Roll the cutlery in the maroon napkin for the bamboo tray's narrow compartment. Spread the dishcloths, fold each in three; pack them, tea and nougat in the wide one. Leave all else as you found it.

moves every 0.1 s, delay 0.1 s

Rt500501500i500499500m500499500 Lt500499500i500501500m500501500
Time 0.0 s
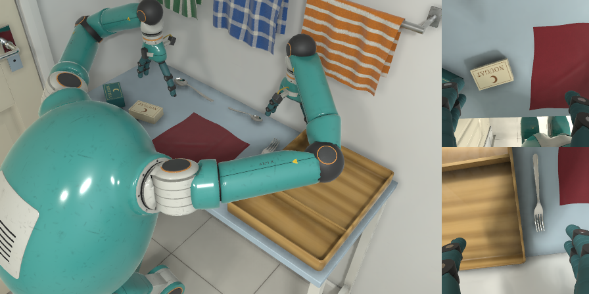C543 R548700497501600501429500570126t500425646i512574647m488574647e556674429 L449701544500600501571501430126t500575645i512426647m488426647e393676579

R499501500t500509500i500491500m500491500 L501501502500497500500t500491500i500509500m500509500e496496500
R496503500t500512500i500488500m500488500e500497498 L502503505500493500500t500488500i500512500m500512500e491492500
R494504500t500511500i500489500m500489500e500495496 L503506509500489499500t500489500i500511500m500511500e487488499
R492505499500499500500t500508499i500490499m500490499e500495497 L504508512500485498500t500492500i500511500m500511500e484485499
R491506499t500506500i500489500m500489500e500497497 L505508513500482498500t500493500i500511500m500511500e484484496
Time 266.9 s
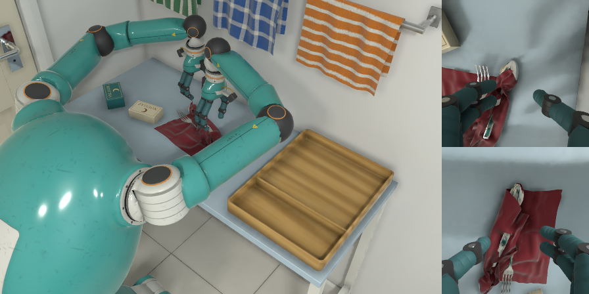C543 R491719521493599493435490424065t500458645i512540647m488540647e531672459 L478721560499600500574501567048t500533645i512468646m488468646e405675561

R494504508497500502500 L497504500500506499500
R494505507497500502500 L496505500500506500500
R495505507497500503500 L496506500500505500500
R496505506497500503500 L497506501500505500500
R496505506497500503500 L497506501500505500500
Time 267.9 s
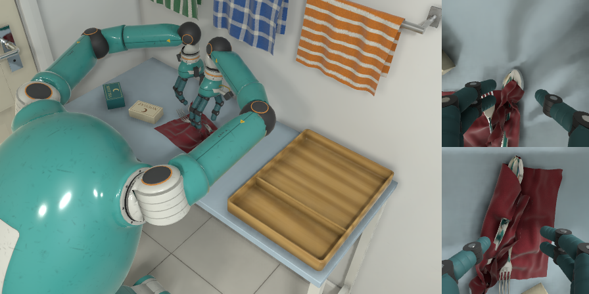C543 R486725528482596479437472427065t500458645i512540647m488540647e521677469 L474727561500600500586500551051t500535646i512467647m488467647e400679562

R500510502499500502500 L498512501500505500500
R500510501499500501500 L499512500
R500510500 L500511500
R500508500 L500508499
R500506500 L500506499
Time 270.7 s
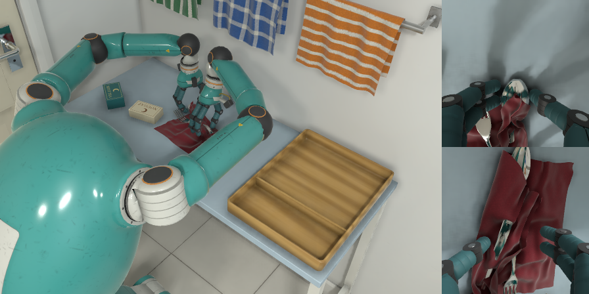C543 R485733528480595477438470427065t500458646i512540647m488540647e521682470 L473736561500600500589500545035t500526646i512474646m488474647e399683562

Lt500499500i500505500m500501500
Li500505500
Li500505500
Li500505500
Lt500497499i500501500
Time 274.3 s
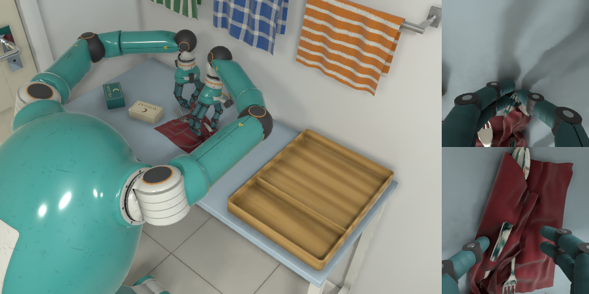C543 R485732528480595477438470427067t500457646i512540647m488540647e521681470 L471736566500600500589500545004t500511645i512492647m488487647e396683563

Lt500500499i500501499m500502499
Lt500497498i500502498m500504498
Rt500500499 Lt500496497i500503498m500506498
Li500502499m500504499
Lm500503499
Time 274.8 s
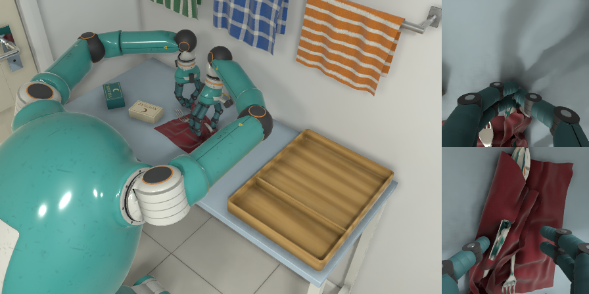C543 R485733528480595477438470427066t500457645i512540647m488540647e521682470 L471736566500600500589500545000t500507644i512496645m488491645e396682563

hold
Lt500499500
Lt500498499i500502499m500502499
Lt500497499i500503499
L500498500t500503500i500497500m500497500
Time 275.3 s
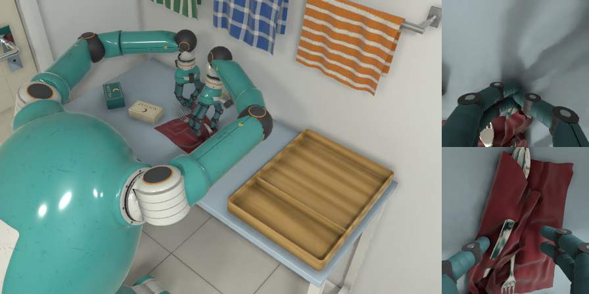C543 R485733528480595477438470428066t500457645i512540647m488540647e521682470 L471736566500600500589500545000t500506643i512496645m488492645e396683563

Rt500500501 L500495500t500517502i500482502m500484502
L500492499t500527503i500472502m500474503
Rt500501501 L501491498t500526501i500472501m500476501
L502491497t500517500m500484500
L502493496
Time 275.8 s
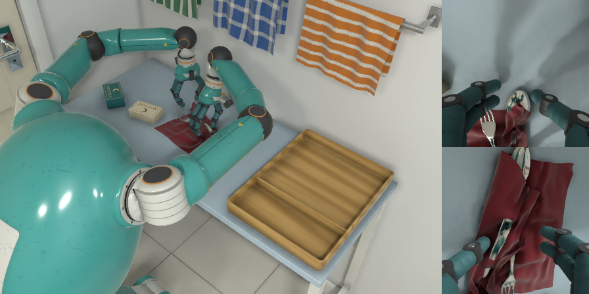C543 R485733528480595477438470428066t500458646i512540647m488540647e521682470 L471732565500600500589500545046t500532646i512470647m488469647e397681563

L502495495m500497500
L503495494
L504496493
L505497492
Rt500499500 L504499493
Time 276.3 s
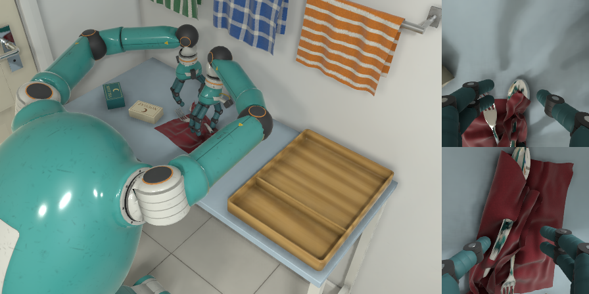C543 R485733528480595477438470427065t500458646i512540647m488540647e521682470 L473730562500600500589500545055t500537645i512464647m488464647e398680562

Rt500499499 L503500495
hold
L501500499
hold
L500500500
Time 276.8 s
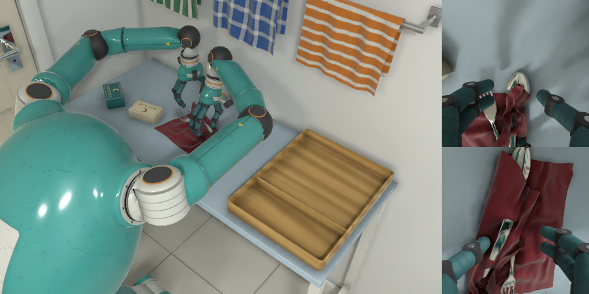C543 R485733528480595477438470428066t500458645i512540647m488540647e521682470 L474729560500600500589500545056t500537645i512464647m488464647e400680562

Lt500498500i500503500m500502500
R501498501 L500501501500501500500i500502500
R501496501 L501503501
R501494500 L502505500500502500500t500497500i500502500m500502500
R502494500 L503506500t500492499i500506499m500506499
R502496498 L502506501500502500500t500499500i500501500m500501500
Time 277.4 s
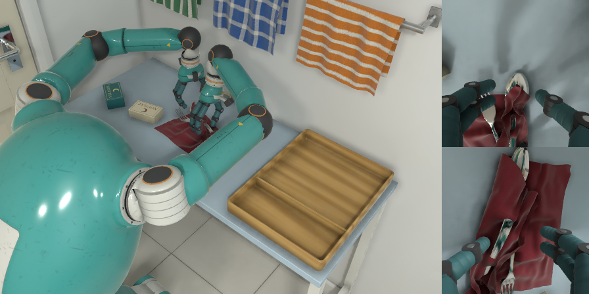C543 R486731528480595477438469428066t500458645i512540647m488540647e521681470 L474731560500600500590500543050t500534645i512467647m488467647e400680562

R502498496 L501507501500502500500t500501500i500501500m500501500
R501500495 L501507501t500502500i500499500
R500501495 L501506500t500501500
R499503496 L500506500
R499504498 L500506500
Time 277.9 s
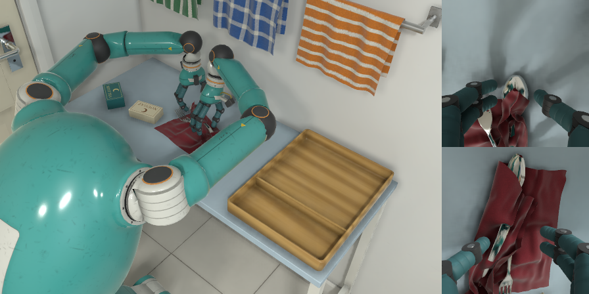C543 R486730526480595477438470428066t500458645i512540647m488540647e522681468 L475734560500600500591500541047t500533645i512469646m488469646e401682562

R500505500 L500505500
R500505501 L500504500
R500503500
hold
hold
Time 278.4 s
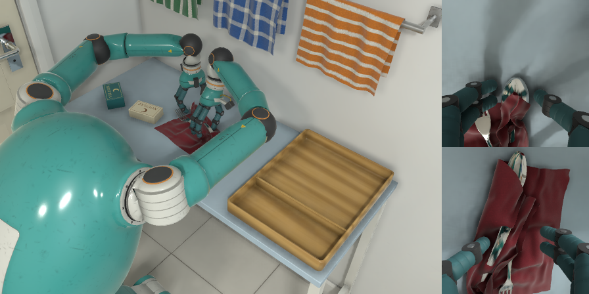C543 R486732525480595477438469428066t500458645i512540647m488540647e523682468 L475736560500600500591500541047t500533645i512468646m488469646e401683562

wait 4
R499503500
R499505499
R499506498
R499507498499500501500t500500501
hold
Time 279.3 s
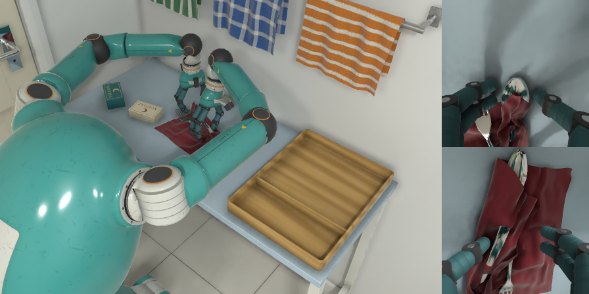C543 R486733525481596478438470427065t500458645i512540647m488540647e523682468 L475736560500600500591500541047t500533645i512468646m488469646e401683562

hold
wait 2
Rt500498502
hold
hold
Rt500497501
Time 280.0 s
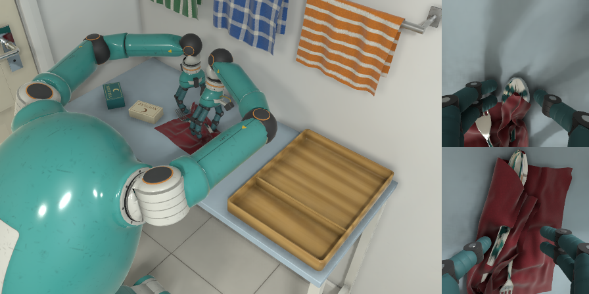C543 R486733526481596478438471427064t500459646i512540647m488540647e523682468 L475736560500600500591500541047t500533645i512468646m488469646e401683562

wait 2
Rt500497500
hold
Rt500496500 Lt500499500i500501500m500501500
Lt500495500i500505500m500505500
hold
Lt500496500m500505500
Lt500496500i500504500m500505500
Lt500496500i500504500m500504500
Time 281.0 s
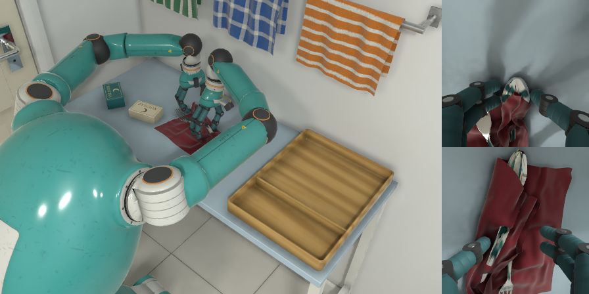C543 R486733525481596478438471427065t500458645i512540647m488540647e523682467 L475736560500600500591500541038t500528645i512473646m488474646e401683562

Rt500496501 Lt500496500i500504500m500505500
Lt500496500i500504500m500500501
Lt500501500i500504500m500499500
Li500504500
Li500504500
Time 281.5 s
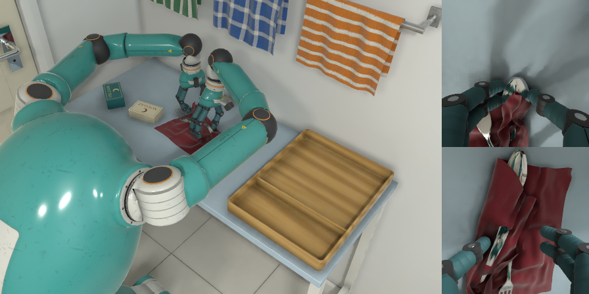C543 R486733525481596478438471427065t500458645i512540647m488540647e523682467 L475736560500600500591500541031t500525645i512479646m488475647e401683562

Li500504500
Li500504500
Li500504500
Lt500498500i500501500m500502500
Rt500495501 Lt500494499i500503499m500505499
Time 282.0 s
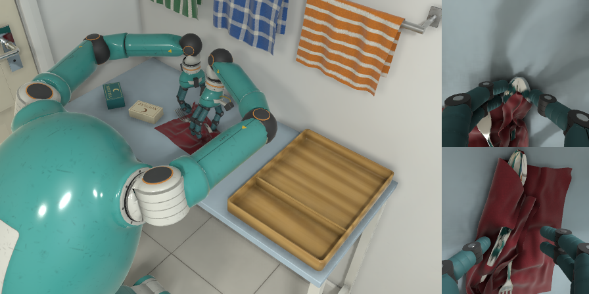C543 R486733525481596478438471427065t500458645i512540647m488540647e523682467 L475736560500600500591500541031t500527645i512483647m488475647e401683562

hold
Lt500494499i500504499m500504499
Li500505499m500504499
Lm500505499
hold
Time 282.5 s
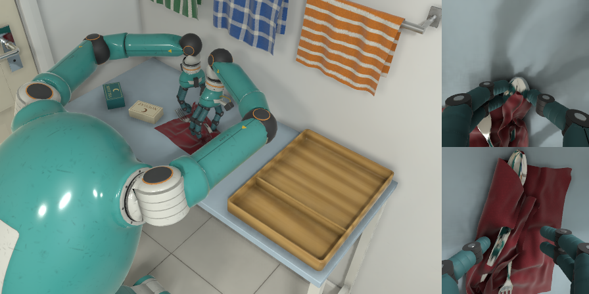C543 R486733525481596478438471427065t500458646i512540647m488540647e523682467 L475736560500600500591500541027t500524645i512484646m488477646e401683562

hold
Lt500495499
hold
L501502501
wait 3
L500502501
L499501503
hold
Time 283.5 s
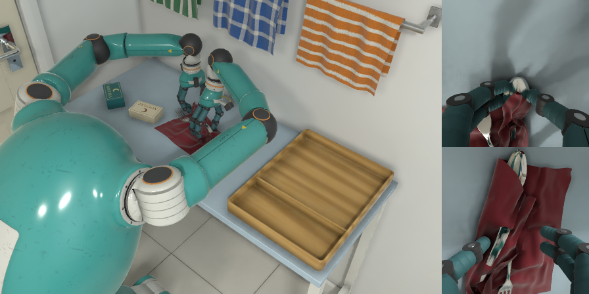C543 R486733525481596478438471427066t500458646i512540647m488540647e523682467 L475736561500600500591500541026t500524646i512485646m488477646e401683562

L499500504
Rt500495500 L499500504t500495498m500505499
L499500504i500504499
L499500503t500496499
L499501503
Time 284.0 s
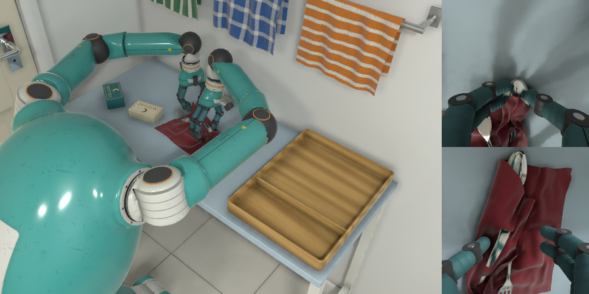C543 R486733525481596478438471427066t500458645i512540647m488540647e523682467 L474736562500600500591500541019t500520644i512488646m488480646e400683562

L499501503
L499501504t500498500m500503500
L499501504t500498500i500501500
L499501503t500498500m500504500
L500501503t500498500i500502500m500504499
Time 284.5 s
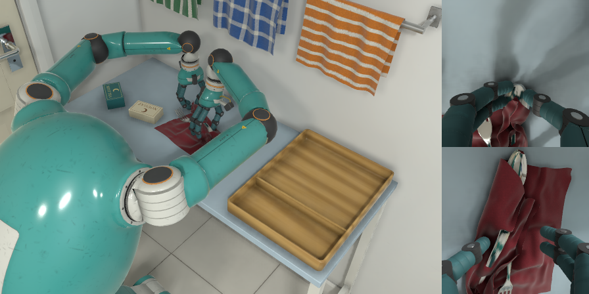C543 R486733525480596478438471427066t500458645i512540647m488540647e523682467 L474736564500600500591500541016t500518644i512490645m488482646e399683562

Rt500496501 L500501503t500498500m500504499
L500501503t500498500i500502500m500504499
L499501503t500498500
L499501503t500498500i500502500m500504499
L499501503t500498500m500504499
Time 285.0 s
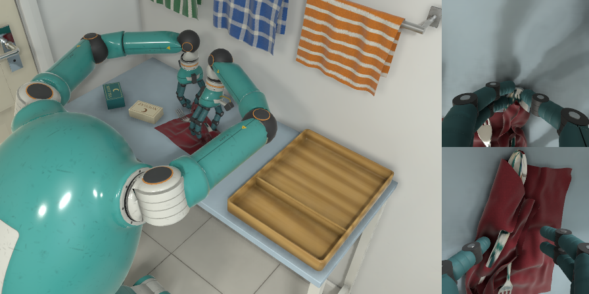C543 R486733525481596478438471427065t500458645i512540647m488540647e523682468 L473736565500600500591500541011t500516644i512492645m488485646e399683562

L499500503t500497499
L499500503t500496498i500502499m500504499
Rt500495502 L500500503t500495498i500503499
L500501503t500496499i500504499m500503499
L499501503t500505503i500497502m500497502
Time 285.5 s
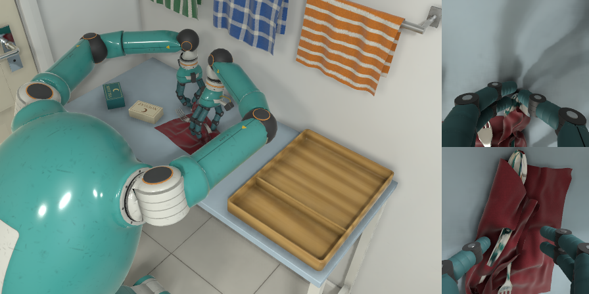C543 R486733525481596478438471427065t500458646i512540647m488540647e523682467 L472736566500600500591500541003t500511643i512495645m488488645e398683562

Rt500495501 L500500500t500501503i500501502m500501502
Lt500500502
Rt500495500 Lt500496500m500505500
Lt500495500m500506500
Lt500495500m500506500
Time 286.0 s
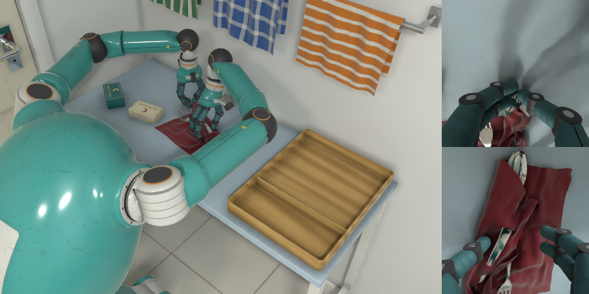C543 R486733525481596478438471427065t500458646i512540647m488540647e523682467 L472736566500600500591500541001t500511645i512496647m488490647e398683562

Lt500496500m500500499
Lt500496498i500504499m500504498
Rt500496500 Lt500497498i500504498m500504498
Lt500495498i500505498m500506499
Lt500495498m500505499
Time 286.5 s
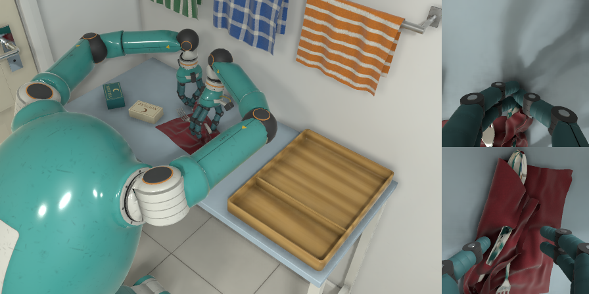C543 R486733525481596478438471427065t500458645i512540647m488540647e523682467 L472736566500600500591500541000t500506644i512497646m488495646e398683562

Lt500494498i500505498m500504499
Lt500494497m500505498
Lt500493497
R499504499 L501499500t500500499i500499499m500499499
R499502499 L501496500t500515501i500484501m500484501
R500498499497500501500t500496501 L501493499t500528501i500471501m500474501
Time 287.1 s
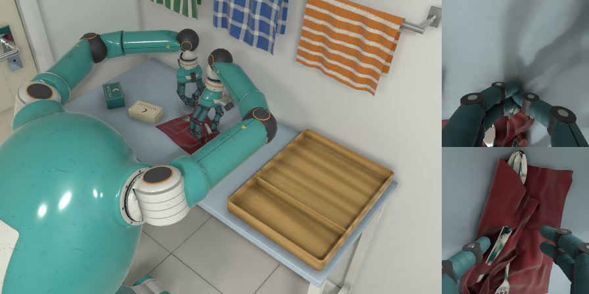C543 R486733525480596478438471427065t500458645i512540647m488540647e523682468 L472735566500600500591500541000t500505644i512497646m488496646e398683562

R500494499 L501491497t500528501m500472501
R500492499498500501500t500499501 L501492496t500518500i500481500
R501491499t500502500 L502494496
R500492498499500501500t500503500 L503496494
R500493496t500503499e503492498 L503497493
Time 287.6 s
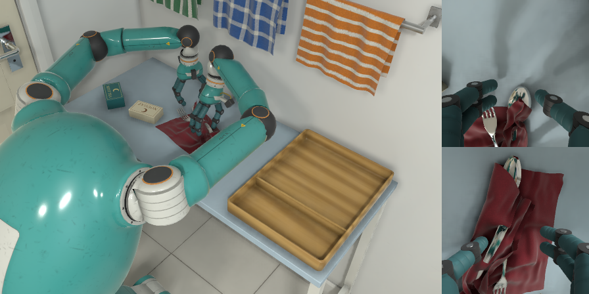C543 R486730525479595475438468428068t500455646i512540647m488540647e522681468 L473731565500600500591500541051t500535645i512468647m488467647e399681562

R499494494e504490497 L504498492
R498495493e505491495 L504499492
R498497493 L503500493
R499498495 L502500495
R499499498 L501500497
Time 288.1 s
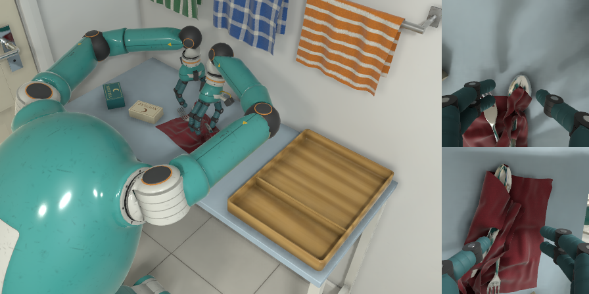C543 R485727522479594475438467428065t500458645i512540647m488540647e525677466 L475730561500600500591500541053t500536645i512466647m488466647e401680562

hold
R500500500
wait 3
L500500500
L500499500
hold
hold
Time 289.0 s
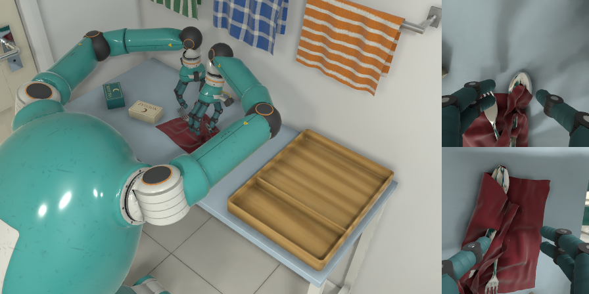C543 R485726521479594474438467428065t500458645i512540647m488540647e525677466 L475730560500600500591500541053t500536645i512466647m488466647e401680562

hold
R500500499
R500500498 L501501500
R500501498501500499500 L502503501500501500500
R500501498502500499500 L503504501500503500500
R500502497 L503505501500503500500
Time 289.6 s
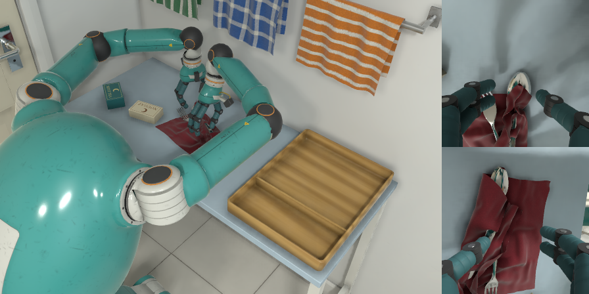C543 R485727520480595476438468428065t500458645i512540647m488540647e526676465 L476731560500600500592500540053t500536645i512466647m488466647e402681562

R499503498 L503505501500502500500
R500504499 L502505501500502500500
R500504500 L501505500
R500504500 L501506500
R500505500 L500506500
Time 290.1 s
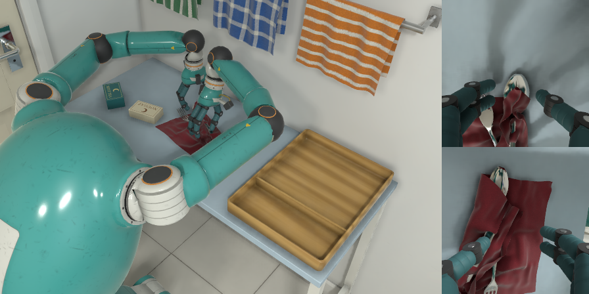C543 R485728520480595476438469428065t500458645i512540647m488540647e527677464 L477734560500600500593500537053t500536645i512466647m488466647e403682561

R500506500 L500505500
R500505500 L500504500
R500504500 L500504500
R500503499500500499500
hold
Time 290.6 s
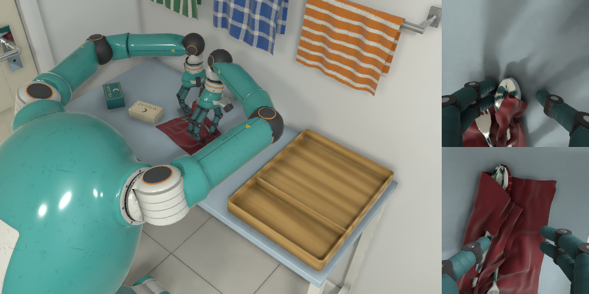C543 R485731520480595476438469428065t500458645i512540647m488540647e527678464 L477736561500600500593500537053t500536645i512466647m488466647e403683561

Li500499500
hold
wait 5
Lt500499500i500501500m500501500
Lt500495500i500505500m500505500
L499500500
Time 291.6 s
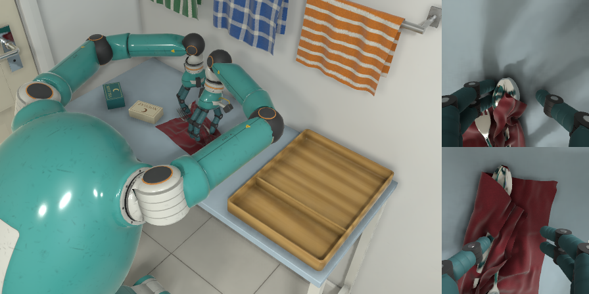C543 R485731519480595476438469428065t500458645i512540647m488540647e527678464 L477736561500600500593500537052t500535645i512466647m488466647e403683561

Lt500495500i500505500m500505500
L499500499t500495500i500506500m500505500
L499500499t500495500i500506500m500505500
L499500500t500495500i500506500m500505500
L499500500t500495500i500506500m500505500
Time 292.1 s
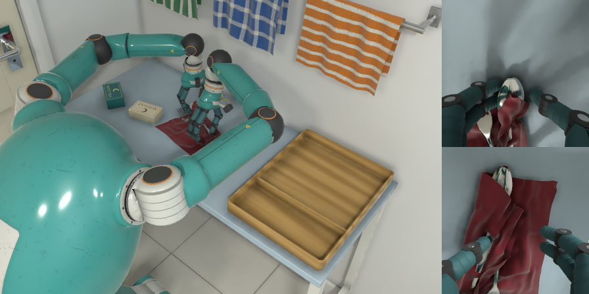C543 R485731519480595476438469428065t500458645i512540647m488540647e527678464 L477736560500600500593500537037t500527645i512474647m488473647e402683561

Lt500495500i500506500m500505500
L499500500t500495500i500506500m500505500
Lt500495500i500506500m500505500
L499500499t500495500i500506500m500505500
L499500499t500495500i500506500m500505500
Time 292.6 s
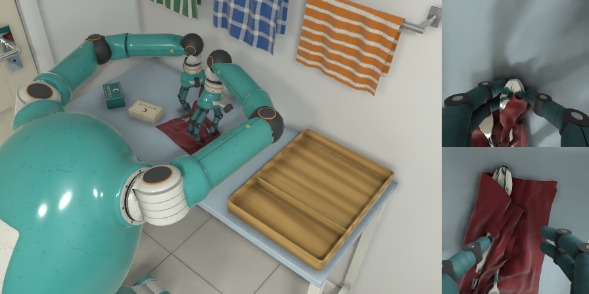C543 R485731519480595476438469428065t500458645i512540647m488540647e527678464 L476736560500600500593500537022t500520645i512483647m488480647e402683561

L499500499t500495500i500506500m500505500
L499500499t500495500i500506500m500505500
L499501500t500499500i500506499m500505500
L499500500t500501500i500507499m500505500
L499500500i500506500m500505500
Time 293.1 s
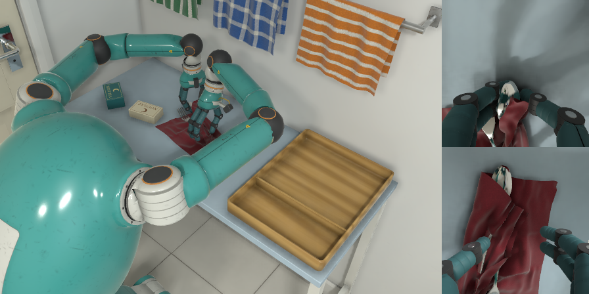C543 R485731519480595476438469428065t500458645i512540647m488540647e527678464 L475736560500600500593500537009t500515646i512491647m488487647e401683562

Li500505500m500506500
Li500499500m500506500
Lm500506500
Lm500506500
Li500502499m500504499
